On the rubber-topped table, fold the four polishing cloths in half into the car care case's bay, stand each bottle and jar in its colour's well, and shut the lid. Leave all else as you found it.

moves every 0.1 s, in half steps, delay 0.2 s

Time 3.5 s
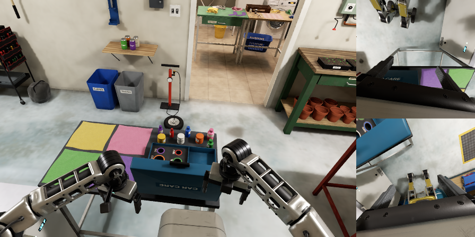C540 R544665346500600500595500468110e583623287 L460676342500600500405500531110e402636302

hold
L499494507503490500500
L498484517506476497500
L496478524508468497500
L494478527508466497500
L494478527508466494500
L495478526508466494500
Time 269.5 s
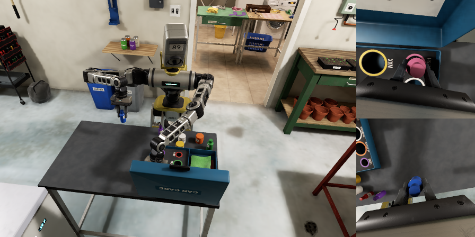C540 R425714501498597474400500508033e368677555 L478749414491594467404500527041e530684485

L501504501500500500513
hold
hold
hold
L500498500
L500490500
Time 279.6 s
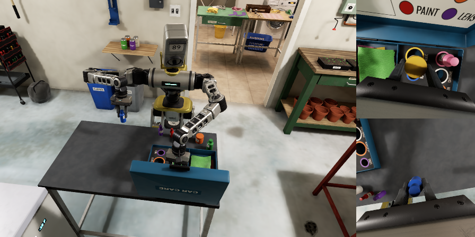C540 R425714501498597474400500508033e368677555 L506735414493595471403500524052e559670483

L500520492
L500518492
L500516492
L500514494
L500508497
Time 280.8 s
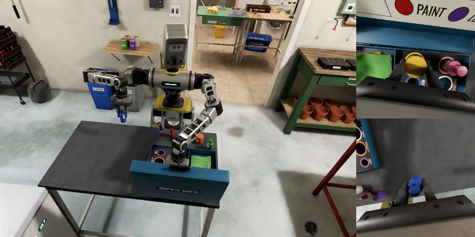C540 R425714501498597475400500508033e368677555 L505742411493595470403500524052e555676482

L499514501
L499516501
L500516500
L500516500
L500516500
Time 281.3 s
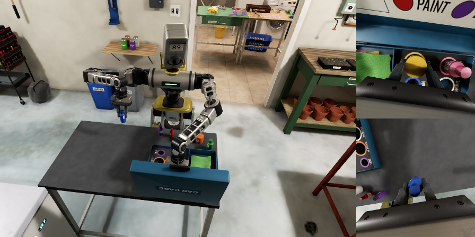C540 R425714501498597475400500508033e368677555 L505745411493595470403501523052e554677481

L500514500
L501512499
L501510499
L500510500
L500506500
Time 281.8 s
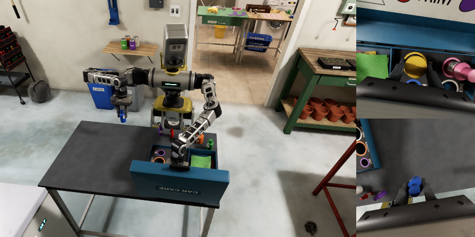C540 R425714501498597475400500508033e368677555 L505749411493595470403500523052e553679481

L500504500
hold
hold
L500502500500500500511
hold
hold
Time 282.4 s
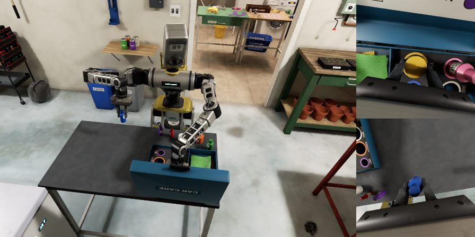C540 R425714501498597474400500508033e368677555 L505751410493595469403501523052e553680481

hold
L500496503
L500486503
L501474501
L500466503
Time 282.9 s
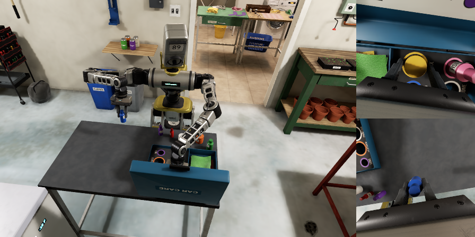C540 R425714501498597475400500508033e368677555 L505750411493595469403501523063e553680481

L502464507
L500464511
L505464515501500501503
L506466522e523466505
L508468527503500500500
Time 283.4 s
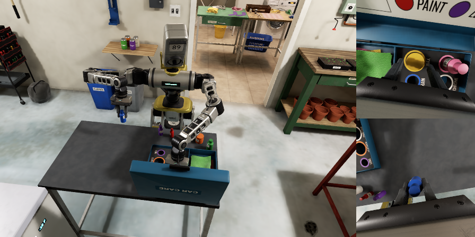C540 R425714501498597475400500508033e368677555 L505741413493595469403500523063e556675482

L509472531
L511478535503500500500
L515484542504500498500
L520486555507500498503
L524488564507498498500
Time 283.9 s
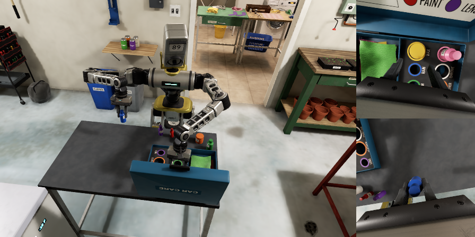C540 R425714501498597475400500508033e368677555 L508734421493596471403500523066e563667484

L528488573508498497500
L532490580511498497500
L535492582513496498500
L538494585513496498500
L536496584513496498500e546482527
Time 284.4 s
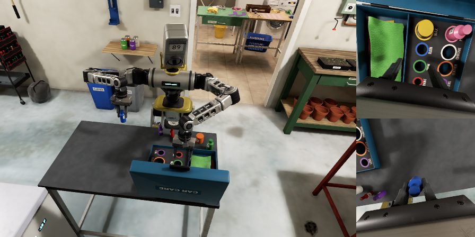C540 R425714501498597475400500508033e368677555 L515731440496598478402500521069e576661488

L535496580511496497500
L535498574511496497500
L536502573513496498500
L539504572516494498500
L540504574516494498500
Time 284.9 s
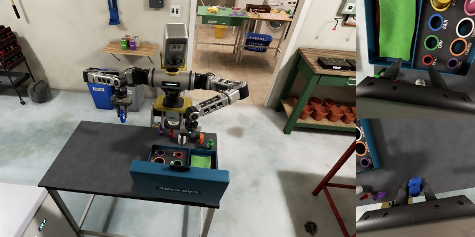C540 R425714501498597475400500508033e368677555 L525730461498599488402500517069e589657495

L540506574514494497500
L539508572514494497500e539504531
L537508568514494500500e535504533
L536508561513494498500
L530510553510496498500
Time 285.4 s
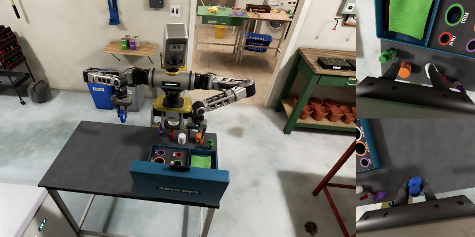C540 R425714501498597475400500508033e368677555 L536731481500600501401500512069e600658504

L522512543507498498500
L518512533507498498500
L513516526
L509522522503500500500
L508526518
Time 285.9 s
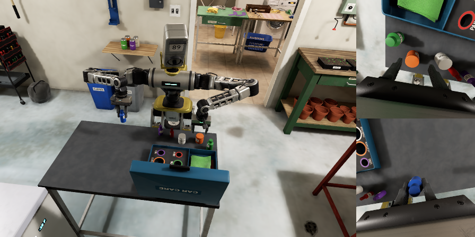C540 R425714501498597474400500508033e368677555 L542734493501600508400500509069e608661510

L506526517
L506526514
L506524511503500500500
L503518508e506520500
L502510504e506518500
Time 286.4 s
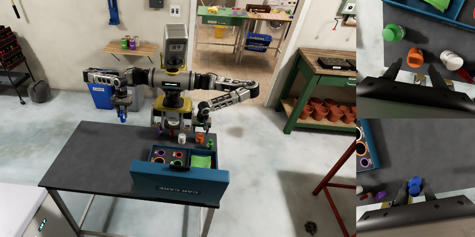C540 R425714501498597474400500508033e368677555 L544741497501600509400500509069e610664512

Le503510500
hold
hold
hold
L500506500
L500512500500502500500
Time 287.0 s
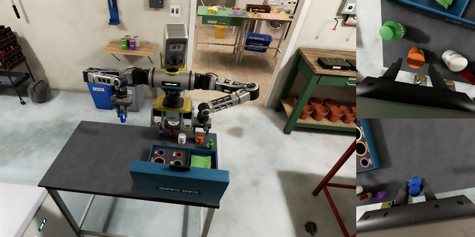C540 R425714501498597475400500508033e368677555 L544743498501599510400500509069e611668511

L501516499
L500518500
L500520500
L500520500
L500520500
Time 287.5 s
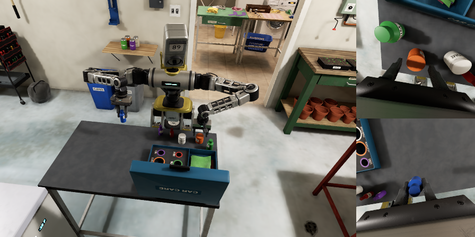C540 R425714501498597475400500508033e368677555 L545747498501599510400500510069e610669511

L500518500
L500514500
L500510500
hold
hold
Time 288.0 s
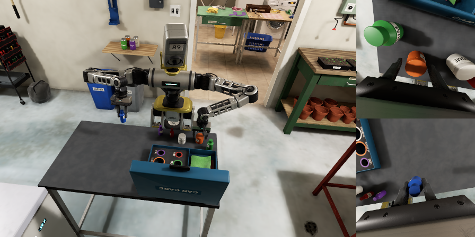C540 R425714501498597474400500508033e368677555 L545751498501599510400500510069e610671509

hold
L500500500500500500496
hold
L500500500500500500496
L500500500500500500496
L500500500500500500496
L500500500500500500496
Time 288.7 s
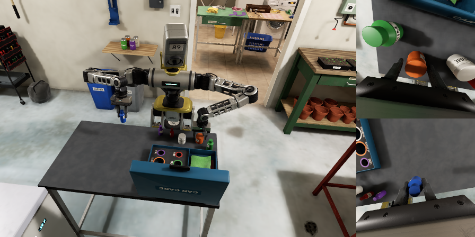C540 R425714501498597475400500508033e368677555 L545752498501599510400500510063e609671509

L500500500500500500496
L500500500500500500496
L500500500500500500496
L500500500500500500496
L500500500500500500496
